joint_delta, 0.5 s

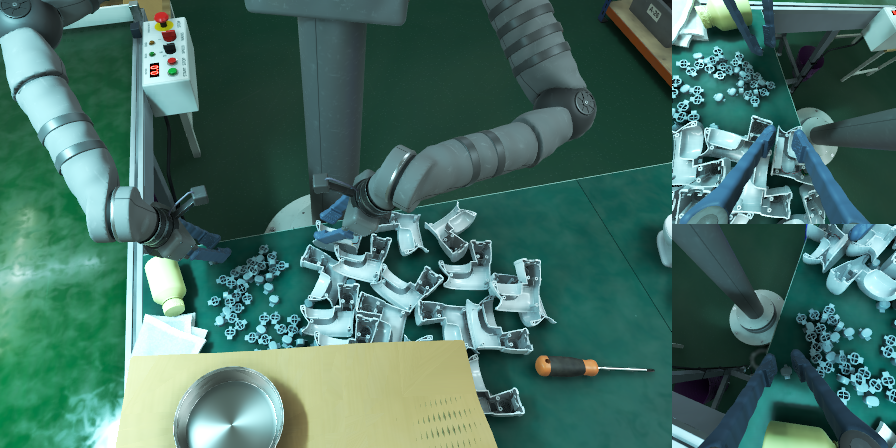R joints 80 34 -109 77 -84 81 -128, 495 -147 37, -37 34 -87, 68 73 0, 23. L joints 47 37 -59 103 -124 95 -68, 447 62 87, -17 -50 -85, -99 9 14, 26. Camera 980 165 872, -57 -9 -82, -16 99 0

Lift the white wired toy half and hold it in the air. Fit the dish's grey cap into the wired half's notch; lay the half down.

R482487498474500495480500 L472492487475491464488497
